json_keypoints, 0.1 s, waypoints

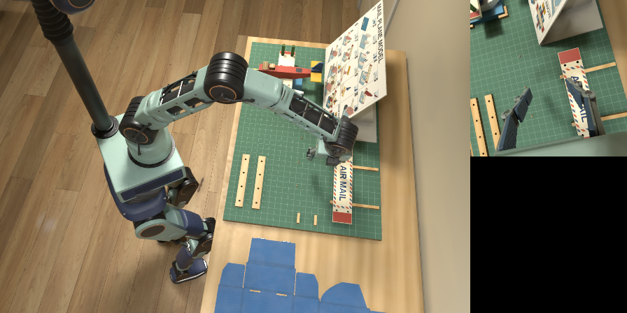R 524 -245 958, 16 28 -95, 85 -53 -1, 80. Base. Camera -19 -759 2176, 20 46 -87, 91 -42 -1
{"arm": {"points": [505.3, -277.9, 1071.9, 482.2, -218.2, 958.8, 566.5, -271.4, 957.4]}, "base": [0.0, 0.0, 0.000]}

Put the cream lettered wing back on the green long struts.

{"arm": {"points": [529.3, -315.0, 1065.5, 494.0, -277.5, 946.2, 577.8, -331.6, 946.0]}, "base": [0.1, 0.0, 0.001]}
